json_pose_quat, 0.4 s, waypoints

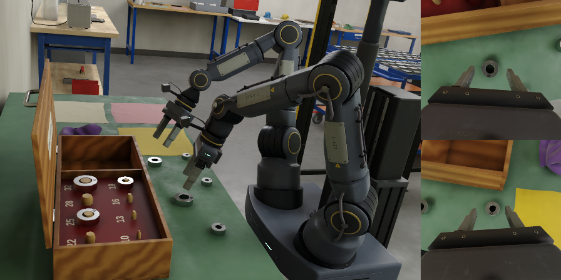R 422 -308 91, 50 14 -85, 25 -97 -1, 65. L 398 -61 78, 37 -9 -93, -24 -97 0, 73. Base. Camera 715 956 616, -32 -88 -37, -95 29 12
{"right": {"position": [0.422, -0.308, 0.091], "rotation": [0.037, -0.955, -0.121, -0.268], "gripper": 0.065}, "left": {"position": [0.398, -0.061, 0.078], "rotation": [0.025, 0.974, -0.118, 0.190], "gripper": 0.073}, "base": [0.000, 0.000, 0.000]}

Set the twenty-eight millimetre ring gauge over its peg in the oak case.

{"left": {"position": [0.402, -0.060, 0.016]}}
